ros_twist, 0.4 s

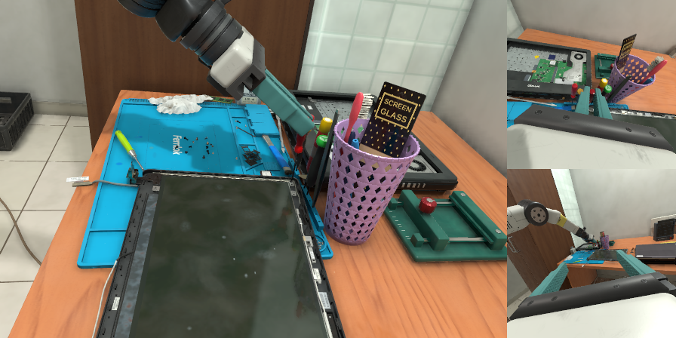R 562 -24 256, 30 95 -7, 95 -30 1, 110. L 805 686 113, 62 48 -62, 61 -79 0, 11. Camera 1041 243 343, -48 69 -54, 77 62 12

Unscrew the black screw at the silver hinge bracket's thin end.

right_twist: {linear: {x: 0.000, y: 0.000, z: 0.000}, angular: {x: 0.00, y: 0.00, z: 0.00}}
right_gripper: {position: 0.110}
left_twist: {linear: {x: -0.001, y: -0.002, z: 0.002}, angular: {x: 0.01, y: -0.01, z: 0.67}}
left_gripper: {position: 0.000}
